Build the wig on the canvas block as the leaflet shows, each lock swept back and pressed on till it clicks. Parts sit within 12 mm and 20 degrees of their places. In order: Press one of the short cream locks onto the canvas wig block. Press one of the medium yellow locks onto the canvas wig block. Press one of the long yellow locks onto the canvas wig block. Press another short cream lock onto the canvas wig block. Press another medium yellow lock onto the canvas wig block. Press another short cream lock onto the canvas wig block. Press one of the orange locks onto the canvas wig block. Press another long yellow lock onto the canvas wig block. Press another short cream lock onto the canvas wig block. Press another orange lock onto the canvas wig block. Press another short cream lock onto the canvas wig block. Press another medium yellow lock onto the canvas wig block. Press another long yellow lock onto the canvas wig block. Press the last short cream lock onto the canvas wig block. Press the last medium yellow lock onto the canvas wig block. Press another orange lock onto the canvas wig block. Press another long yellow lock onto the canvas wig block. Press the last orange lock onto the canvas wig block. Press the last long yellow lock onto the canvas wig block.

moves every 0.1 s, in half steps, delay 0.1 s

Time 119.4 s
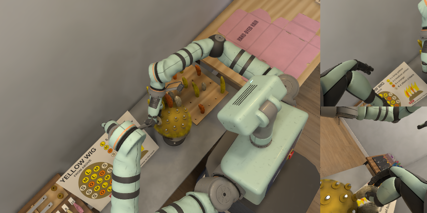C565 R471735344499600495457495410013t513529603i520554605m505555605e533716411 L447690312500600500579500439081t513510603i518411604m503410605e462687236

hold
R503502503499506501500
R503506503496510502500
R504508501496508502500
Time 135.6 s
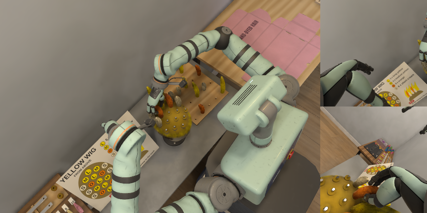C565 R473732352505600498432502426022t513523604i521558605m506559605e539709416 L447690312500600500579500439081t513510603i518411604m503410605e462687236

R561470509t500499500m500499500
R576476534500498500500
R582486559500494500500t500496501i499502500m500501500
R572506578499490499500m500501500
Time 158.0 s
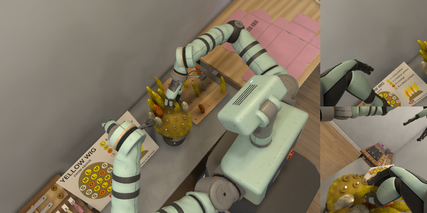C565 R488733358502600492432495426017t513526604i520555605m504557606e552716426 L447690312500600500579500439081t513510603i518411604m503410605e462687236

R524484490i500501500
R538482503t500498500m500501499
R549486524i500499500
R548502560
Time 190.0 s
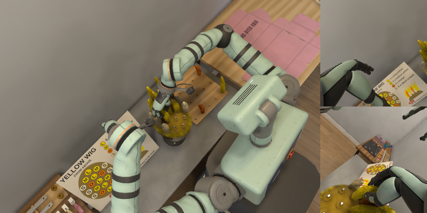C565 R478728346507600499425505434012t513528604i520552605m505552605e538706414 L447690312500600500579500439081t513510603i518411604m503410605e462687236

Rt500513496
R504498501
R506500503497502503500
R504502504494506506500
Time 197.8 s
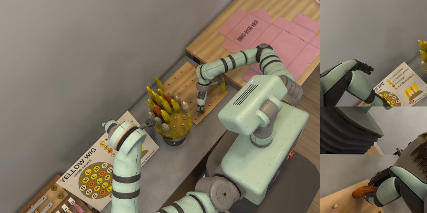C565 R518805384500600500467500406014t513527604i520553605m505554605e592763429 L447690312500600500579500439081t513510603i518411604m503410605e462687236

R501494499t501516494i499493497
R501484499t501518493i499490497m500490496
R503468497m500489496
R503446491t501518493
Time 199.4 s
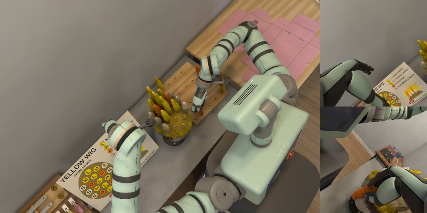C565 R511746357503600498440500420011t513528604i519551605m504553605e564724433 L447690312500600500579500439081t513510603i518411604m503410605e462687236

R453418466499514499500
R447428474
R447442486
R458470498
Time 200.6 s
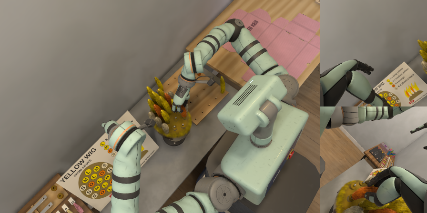C565 R495731351502600496433498426011t513528604i519551605m504553605e551712425 L447690312500600500579500439081t513510603i518411604m503410605e462687236

R503510500
R503510500
R503510500
hold
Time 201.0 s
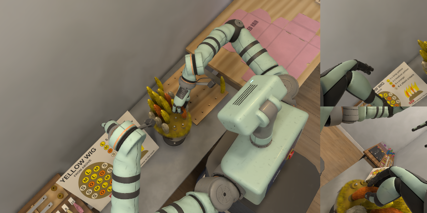C565 R495733351502600496433498426011t512528604i519550605m504553605e551714426 L447690312500600500579500439081t513510603i518411604m503410605e462687236

hold
hold
R504506498t502525488i498488495m500483491
R503514500t502527487
R503516500t502528487i498487495m500482491
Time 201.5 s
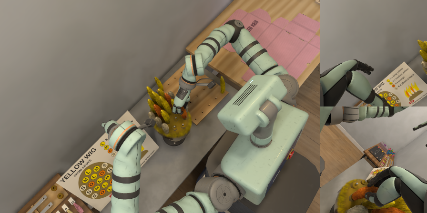C565 R495735351502600496433498426011t512528603i519550605m505553605e551715426 L447690312500600500579500439081t513510603i518411604m503410605e462687236

R504520501
R504524501t504529486i498486494m499483492
R501528501
R503528500
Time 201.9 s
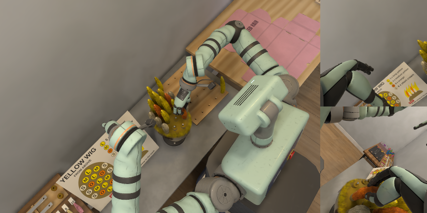C565 R495736351500600495432497426011t512528604i520550604m507554605e552716426 L447690311500600500579500439081t513510603i518411604m503410605e462687236

hold
hold
R501508501t505528487i498487495m498483493e496510499
R501492501t504527488m498484493e494500497
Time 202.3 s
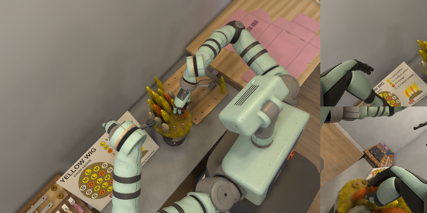C565 R496736351501600495432497426011t512528604i520550604m506554605e551716426 L447690312500600500579500439081t513510603i518411604m503410605e461687236

R501490501t504525489i498488495m499485493
Rt503524490i498489496m500486494
hold
Rt503523490
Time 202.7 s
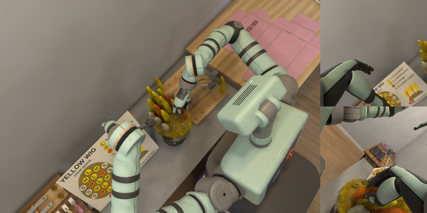C565 R495735351502600496433498426011t512528604i520549605m504553606e551716426 L447690312500600500579500439081t513510603i518411604m503410605e462687236

R503494500t502517493i498492497m500489495
Rt501506498i499497499m500496498
Rt500499500i500501500m500501500
Rt500499500i500502500m500501500
Rt500499500i500502500m500502500
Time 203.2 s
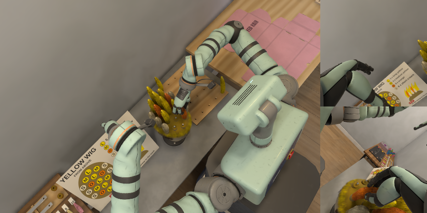C565 R495735351502600496433498426014t512526604i520551605m504555606e551716426 L447689312500600500579500439081t513510603i518411604m503410605e462687236

Rt500498500i500502500m500502500
Rt500498500i500502500
Rt500498500i500502500
R503496500t500497500i500504500m500501499
R502486504i500504500m501501499
R499472510
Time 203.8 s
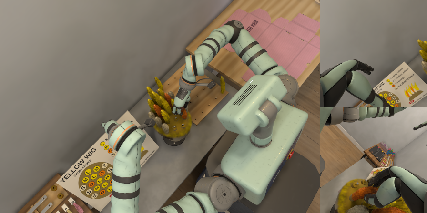C565 R495734351502600496433498426020t512523604i520555605m504557605e551715426 L447690312500600500579500439081t513510603i518411604m503410605e462687236

R499460521t501499500
R501454537
R500466564i500501500
R496488585t500497500i500503500m500502500
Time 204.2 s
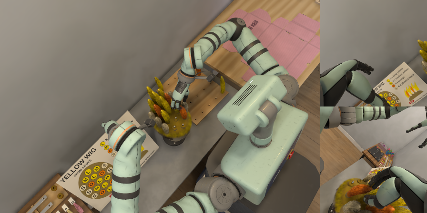C565 R494726358502600496433498426023t513522604i520557605m505558605e555712428 L447690311500600500579500439081t513510603i518411604m503410605e462687236

R488514594500498500500
R479536591
R475550584501498501500
R472556578502496504500
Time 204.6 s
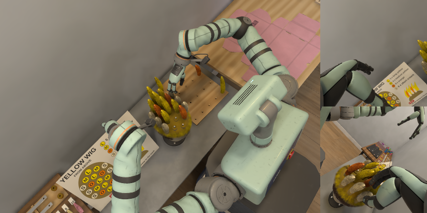C565 R490731378502600495434497425028t512519604i520560605m505560605e561720431 L447690312500600500579500439081t513510603i518411604m503410605e462687236

R469560573
R468564569501496501500
R466566567501496501500
R465568566502496504500
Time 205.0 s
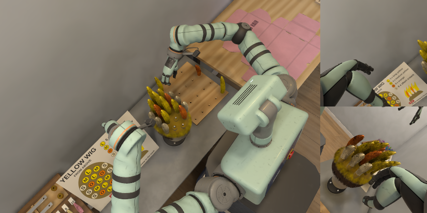C565 R482745394500600495436496423028t512519604i520560605m505560605e560730431 L447689312500600500579500439081t513510603i518411604m503410605e462687236

R463568564502496504500
R462570560503496503500
R462572557503496503500
R460572556
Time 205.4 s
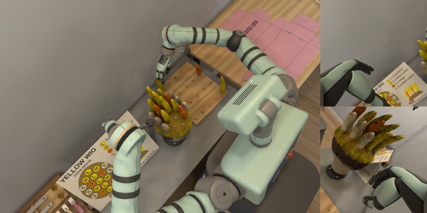C565 R473761408499600495439495421028t512519604i520560605m505560605e555739428 L447690312500600500579500439081t513510603i518411604m503410605e462687236

R459572555500498503500
R459574552502496504500
R463568545
R499500501500500500500
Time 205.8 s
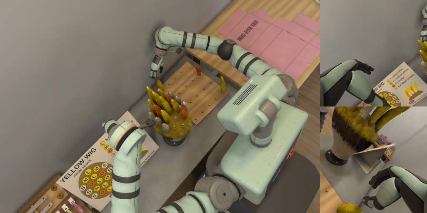C565 R467774417497600495441494420028t512519604i520560605m505560605e548742423 L448689311500600500579500439081t513510603i518411604m503410605e462687236

hold
hold
hold
R499496501
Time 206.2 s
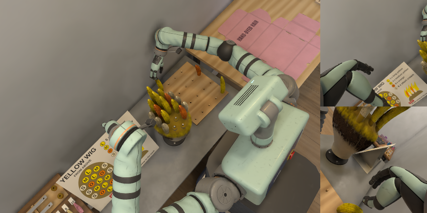C565 R466774417497600494441494419028t512519604i520560605m505560605e548742423 L447689312500600500579500439081t513510603i518411604m503410605e461687236

hold
R499508501501506499500
R496522502504516496500
R493530504507524493500
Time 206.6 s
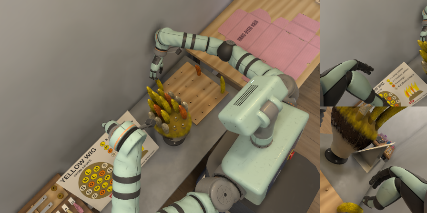C565 R465777418499600496437496423028t512519604i520560605m505560605e548743423 L446690312500600500579500439081t513510603i518411604m503410605e461687236

R490526510508530491500
R487524510510534490500
R485524513510536490500
R486528512510536490500
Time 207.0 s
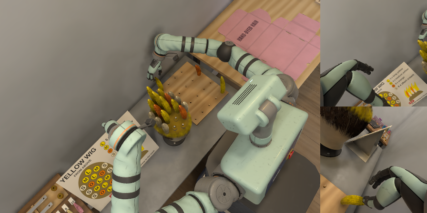C565 R462784421507600502419506441028t512519604i520560605m505560605e547744422 L447689311500600500579500439081t513510603i518411604m503410605e462687236

R489534509510534490500
R496544507508530491500 L501498501
R504554504506524494500m500499500
R510554498504512498500i500501500
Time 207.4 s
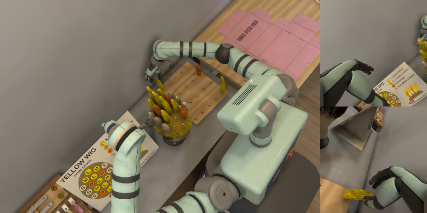C565 R460794422514599505409515461028t512519604i520560605m505560605e547747421 L447690312500600500579500439081t513510603i518411604m503410605e462687236

R513544495503504500500t501504500i500499500m500498499
R510526496t500502500i500497500m500497500
R506508497t500503500i500496500
Ri500499500m500499500
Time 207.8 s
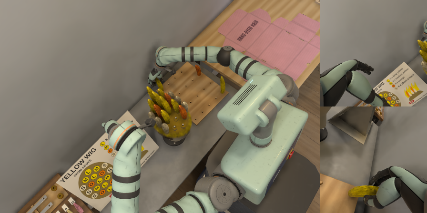C565 R462801422515599506408516463023t513522604i520558605m505557605e548750421 L447690312500600500579500439081t513510603i518411604m503410605e462687236

Rt500499500
Rt500502500i500496500m500496500
Ri500496500
Ri500496500m500496500
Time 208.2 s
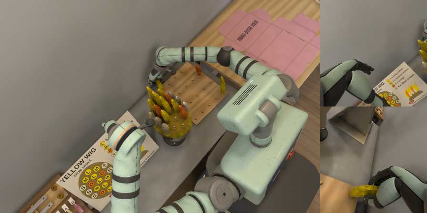C565 R462801422515599506408516463019t513523604i520555605m505554605e548750421 L447690312500600500579500439081t513510603i518411604m503410605e462687236

Rt500503500i500496500m500495500
Rt500498500i500498500
Ri500501500m500495500
Rt500501500i500499500m500500499
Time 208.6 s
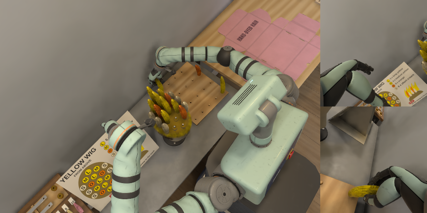C565 R462801422515599506408516463017t513522604i520553605m505549605e548750421 L447690312500600500579500439081t513510603i518411604m503410605e462687236

Rt501508499i500497499m500499499
Rt501510498i499496499m500499499
Rt500507498
R506496500500512500500t500507499i499496499m500497499
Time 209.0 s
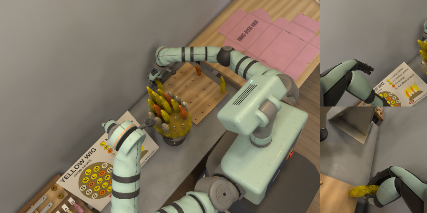C565 R462801422515599506408516463014t513525604i520553605m505550605e548750421 L447690312500600500579500439081t513510603i518411604m503410605e462687236

R506494503500526500500t501508498i500495498
R506494503500532500500
R507496501500534500500t501509498i499494499m500496499
R507496501500534500500
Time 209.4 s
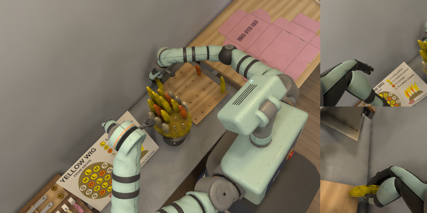C565 R463801422516599503403516485013t513525604i520553605m506549605e551750423 L447690312500600500579500439081t513510603i518411604m503410605e462687236

R506496503500534500500t501510497i499493498m499495498
R504498501500534500500t501511497
R506498500500532500500t501509497i499494498
R506498500500522500500t501504499i499498499m500499499
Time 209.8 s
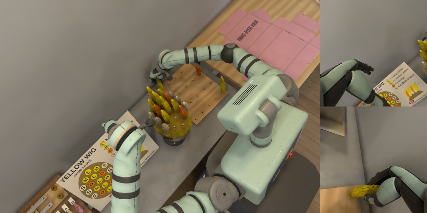C565 R463801423516599499402516510013t512525604i520552605m505548605e553749424 L447690312500600500579500439081t513510603i518411604m503410605e462687236

Rt500499500i500501500m501501500
Rt500499500i500502500m501502500
R503498500t500498500i500502500m501502500
Rt500498500i500502500m500503500e497494500
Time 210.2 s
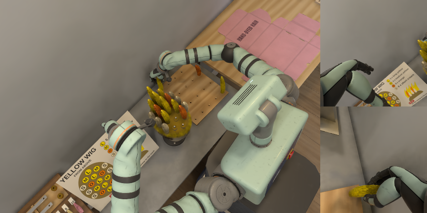C565 R463801423516599498402516514017t512523604i520554605m506550605e553749424 L447690312500600500579500439081t513510603i518411604m503410605e462687236

Rt500496500i500505500m500505500
Rt500496500i500505500m500508500
Rt500498500
hold
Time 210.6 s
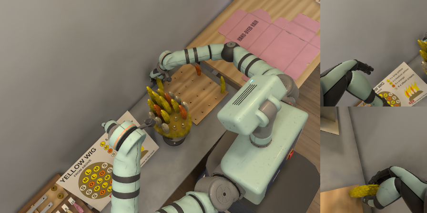C565 R463801423516599498402516513026t512519604i520559605m506558605e553748424 L447690312500600500579500439081t513510603i518411604m503410605e462687236

hold
R503496500500490506500
R504496498499474513500
R507496498497466514500
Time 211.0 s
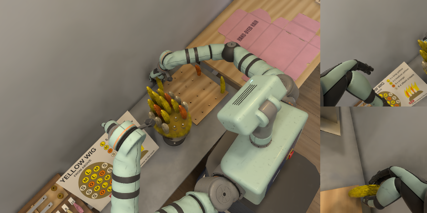C565 R463801423512599499401512504027t512519604i520560605m506559605e555749425 L447690312500600500579500439081t513510603i518411604m503410605e462687236

R507498501497466514500
R506498500499466516500
R504498498499466516500
R506496500497466514500
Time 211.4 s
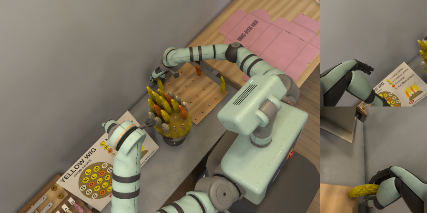C565 R464801423501600499402501478027t512519604i520560605m506559605e559753426 L447690312500600500579500439081t513510603i518411604m503410605e462687236

R506496500499468513500
R504498498500478508500
hold
hold
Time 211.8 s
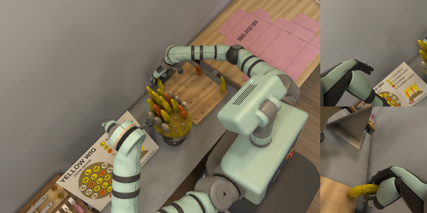C565 R464801423495600498407495463027t512519604i520560605m506559605e560755425 L447690312500600500579500439081t513510603i518411604m503410605e462687236

R503496497499486501500
R501496496499472501500t501502500i500497500m500498500
R501496496500468500500t501503500i499498500m499499500
R501496496500470500500t501511498i499495499m499496499
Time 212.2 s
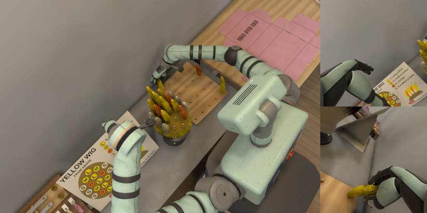C565 R464801422495600497415494448024t513521604i520558605m506558605e556755423 L447690312500600500579500439081t513510603i518411604m503410605e462687236

R501498496500482500500t500501500i500499500m499500500
R501496499500494500500t501508498i500495499m500496499
Rt501514496i499492498m500493498
Rt502518494i499490497m500490497
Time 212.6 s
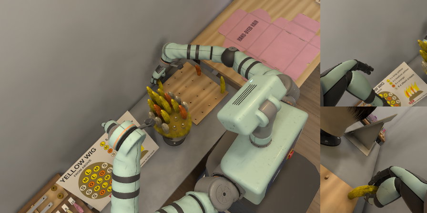C565 R464801422495600496420494441015t513528603i520554605m505555604e554755422 L447690312500600500579500439081t513510603i518411604m503410605e462687236

Rt502517493i499491497
R503494497t501518493i499490497m500489496
R504482498i498489497
R506466497
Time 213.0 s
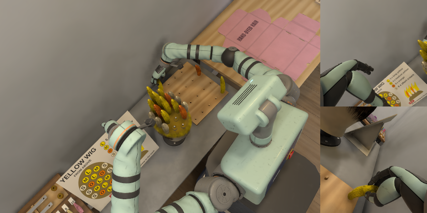C565 R464800422495600496420494441013t514528603i520553605m505554604e554755423 L447690312500600500579500439081t513510603i518411604m503410605e462687236

R511444491t501519493
R517426485
R522412477499498499500
R529406470499496499500
